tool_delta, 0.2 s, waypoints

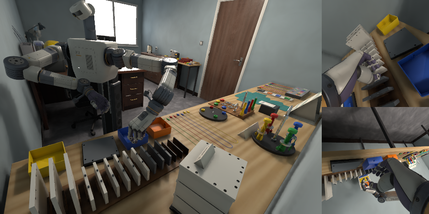R -315 405 726, 46 -1 -89, 63 71 32, 27, tips 15 26 125, 21 67 125, 4 68 125, -12 69 122, -28 71 109. L -67 414 507, 0 100 0, 80 0 59, 14, tips 15 -32 124, 24 -61 125, 7 -61 125, -10 -40 66, -21 -39 60. Base. Camera 1314, 4 44 90, 100 -8 0

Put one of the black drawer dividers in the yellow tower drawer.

R500500500500500501499t500500500i500500500m500500499r500500500l500500500 L464597509500500497499t501500500i501500500m500499500r500500499l500500500 B500500500
